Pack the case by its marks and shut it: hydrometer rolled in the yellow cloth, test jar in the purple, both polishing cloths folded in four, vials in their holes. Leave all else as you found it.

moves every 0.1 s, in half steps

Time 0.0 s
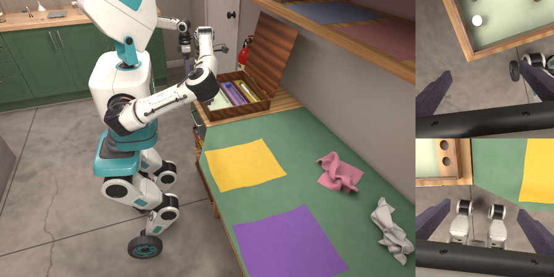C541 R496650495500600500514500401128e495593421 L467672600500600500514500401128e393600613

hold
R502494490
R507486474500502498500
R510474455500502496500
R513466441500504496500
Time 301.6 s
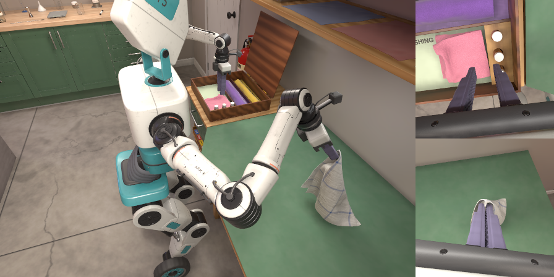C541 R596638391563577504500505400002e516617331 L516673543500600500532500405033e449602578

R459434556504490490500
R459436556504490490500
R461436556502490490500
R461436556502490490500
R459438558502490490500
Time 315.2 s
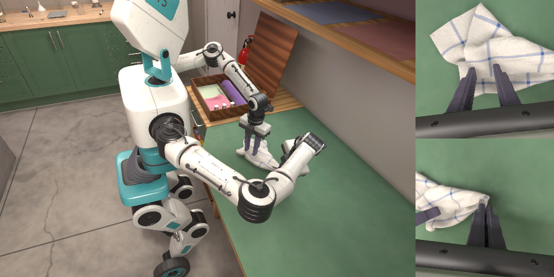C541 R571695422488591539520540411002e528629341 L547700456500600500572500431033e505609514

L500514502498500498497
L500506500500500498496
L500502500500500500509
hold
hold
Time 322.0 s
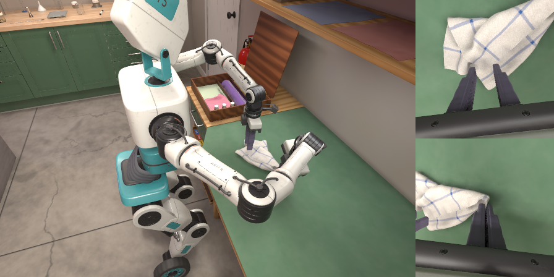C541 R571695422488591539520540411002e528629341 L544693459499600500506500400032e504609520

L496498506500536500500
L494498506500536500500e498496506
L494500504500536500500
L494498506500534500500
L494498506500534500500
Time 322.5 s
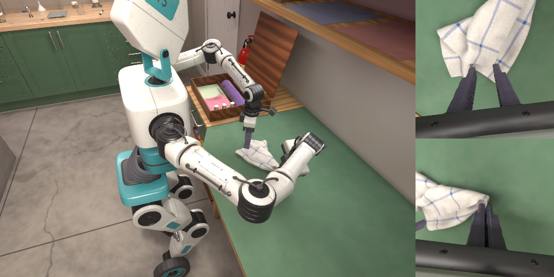C541 R571695422488591539520540411002e528629341 L543693461500600500473500404032e504609523

L494498506500536500500
L496498504500536500500
L496498504500534500500
L496500504500530500500
L496500504500526500500
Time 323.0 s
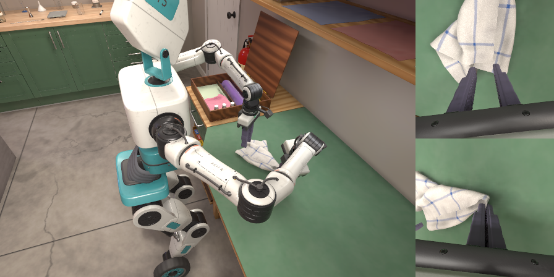C541 R571695422488591539520540411002e528629341 L541692462500600500444500417032e504610525

L496498504500520500500e498496504
L498498502500514500500
L500500502500508500500
L500500500
hold
hold
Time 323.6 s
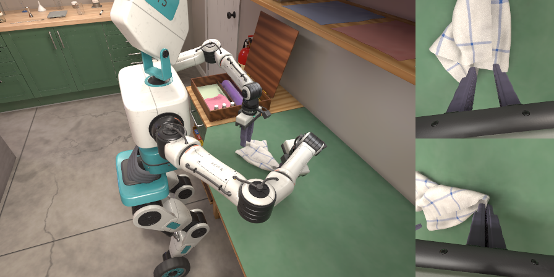C541 R571695422488591539520540411002e528629341 L541692463500600500436500423032e503610526

L504500500500492500500
L508500498500484500500
L512500497500476500500
L514500497500472498497
L516502497500468498500
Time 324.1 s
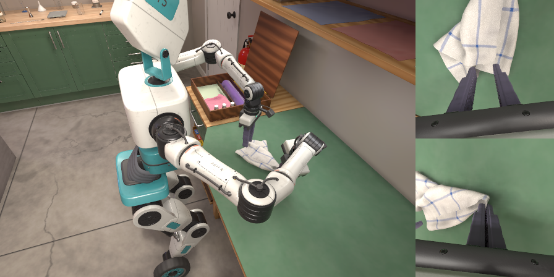C541 R571695422488591539520540411002e528629341 L543692462500600500450500413032e504610525

L518500495500466498500
L518500495500464498500e501494486
L518500495500464498500e501492484
L518500495498464498500e501496488
L518502495498466498500
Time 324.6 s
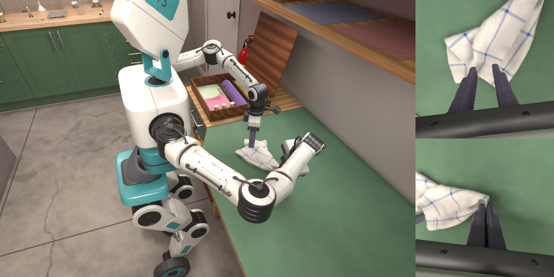C541 R571695422488591539520540411002e528629341 L548692461502600500482500402029e504609521

L518502497500466498500
L516500497500464498497
L516500495500464498500
L518500495500466498500
L518502495500466498500
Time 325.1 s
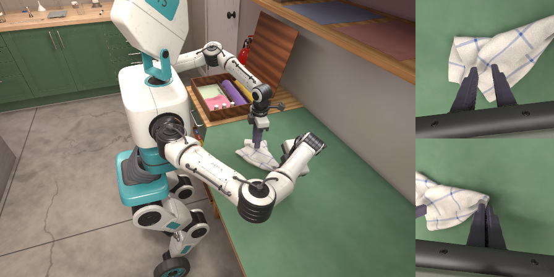C541 R571695422488591538520540411002e528629341 L553692460503600501515500401026e505610517

L516502497500464498500
L514502497500464498500e501496484
L514506497500468498500e501496484
L516522495500480498497
L514536493500490498500
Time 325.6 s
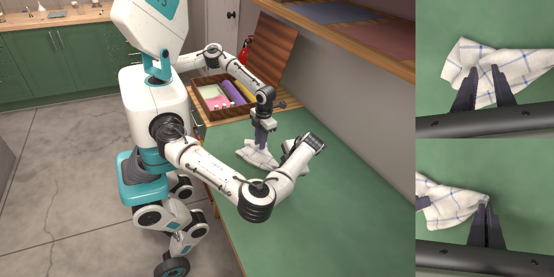C541 R571695422488591539520540411002e528629341 L557695459504600502543500410026e506611513

L510538496
L506532496
L504518498
hold
hold
hold
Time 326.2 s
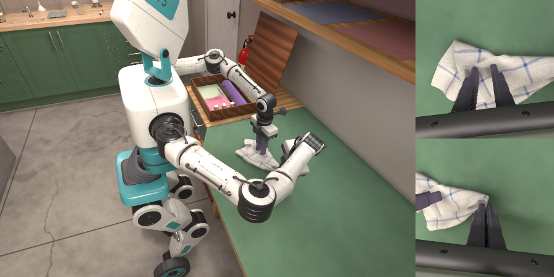C541 R571695422488591539520540411002e528629341 L559701458505600502545500411023e507615511

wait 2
L500502500
L500506500
L500508500
L500506500
L500506500
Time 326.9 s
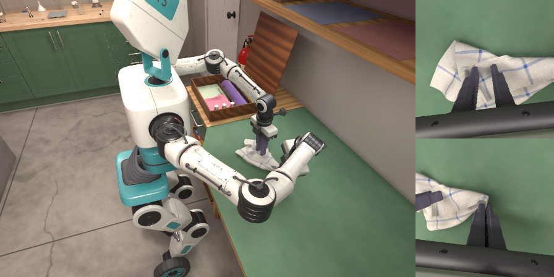C541 R571695422488591539520540411002e528629341 L559702458505600502545499411023e507616511

hold
L502506500500504500500
L508506500500506498500
L518504501502510496500
L526504505504516494500
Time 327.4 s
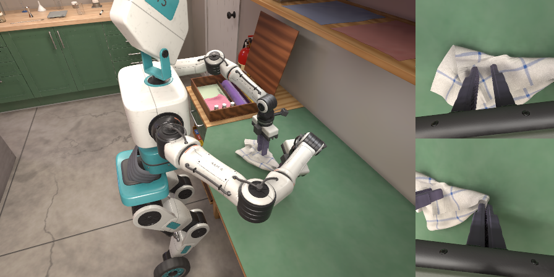C541 R571695422488591539520540411002e528629341 L561702458507600502539499408023e507616510

L528504507504518492500
L530504507504518492500
L530502505506518492500
L528502503506518492500
L530502503506520492500
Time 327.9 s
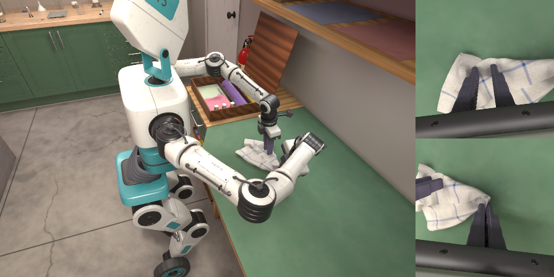C541 R571695422488591539520540411002e528629341 L568702460514599505523501403023e507618508

L532502503506520492500
L528502501506516492500
L522502499504512494500
L516502501504508496500
L508502502
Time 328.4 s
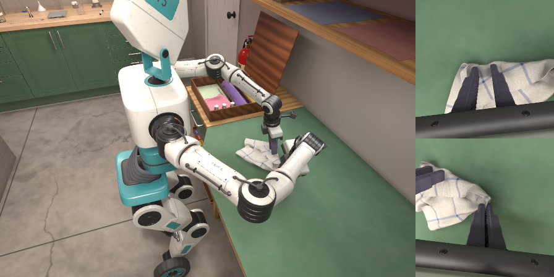C541 R571695422488591539520540411002e528629341 L574701459519598506511504401023e507619506

hold
hold
L498482500500496498500
L494466500500492498503
L484468501498486504500
L476480501494480510506
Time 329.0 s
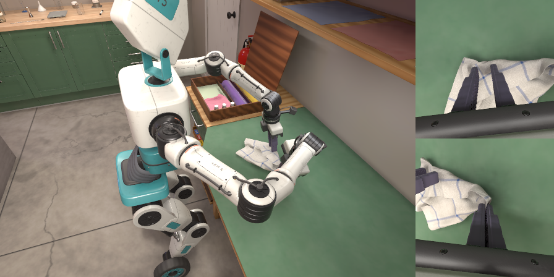C541 R571695422488591539520540411002e528629341 L572696459519598507517503402026e507616507

L470488503493476514500
L466492504491476518500
L468494501491478516500
L474494501493480512503
L480494501496486510500
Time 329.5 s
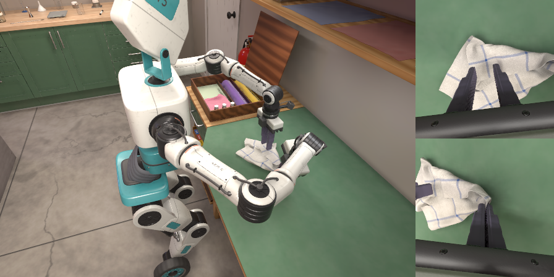C541 R571695422488591539520540411002e528629341 L564694460504600501538500407032e507615510

L486498501498490508500
L492500500
hold
hold
hold
L500506500498500500500
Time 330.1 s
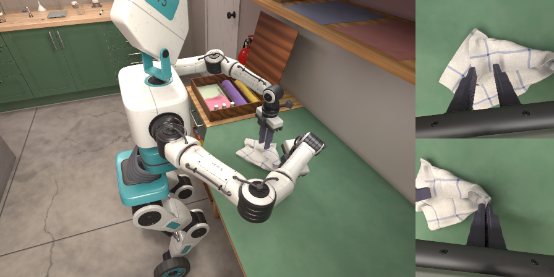C541 R571695422488591539520540411002e528629341 L562693460501600501542500409032e507616510

L502512500
L502520502
L502524500500500502500e500508494
L502526500
L502526500
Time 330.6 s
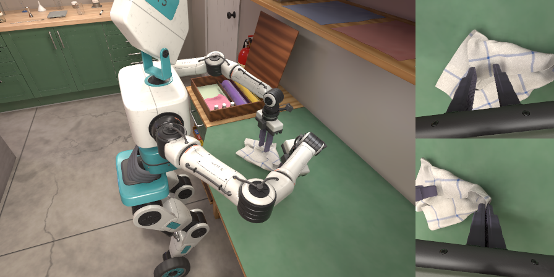C541 R571695422488591539520540411002e528628341 L562698460500600500542500409032e507618510

L502520502
L502512502
hold
hold
L500500500
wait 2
L500502500
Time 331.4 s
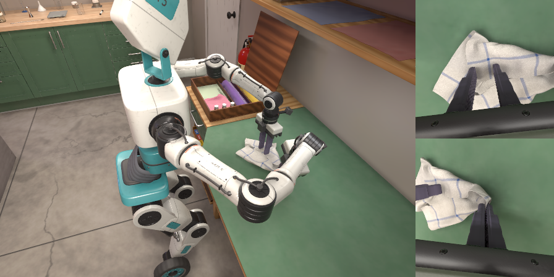C541 R571695422488591539520540411002e528628341 L563702460500600500542500409032e507620509

L500506500
L500508500
L500508500
hold
L500506500
L500506500500500500495
hold
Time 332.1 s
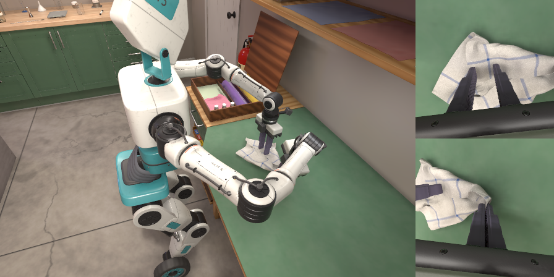C541 R571695422488591539520540411002e528628341 L563702460500600500542500409032e507621509

hold
L500504500
hold
hold
L500506498500500500495
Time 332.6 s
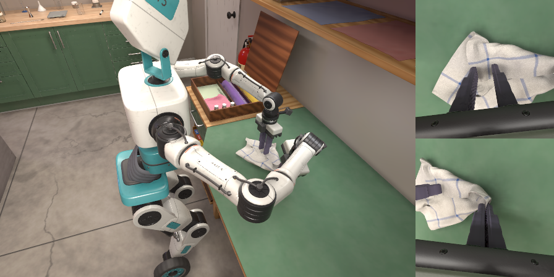C541 R571695422488591539520540411002e528628341 L563702460500600500542500409027e507620510

hold
L502506496500500500495
L502506494
L502506492498502500495
L502506492
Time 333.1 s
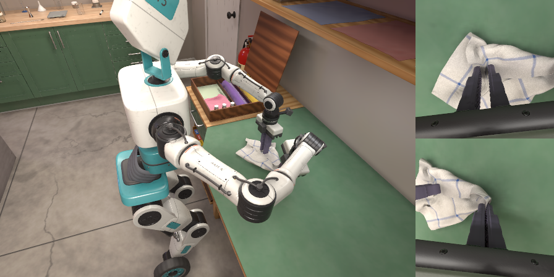C541 R571695422488591539520540411002e528628341 L563702460500600500542500409014e507621509

L502506492500500500496
L502506492
L502506494500500500497
L502506494
L502506492
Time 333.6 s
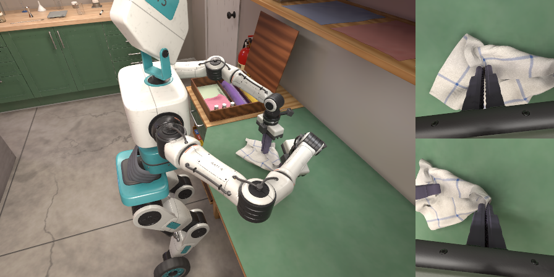C541 R571695422488591538520540411002e528628341 L564702459500600500542500409005e508621507

L502506492
L502506492
L502506492
L502506492
hold
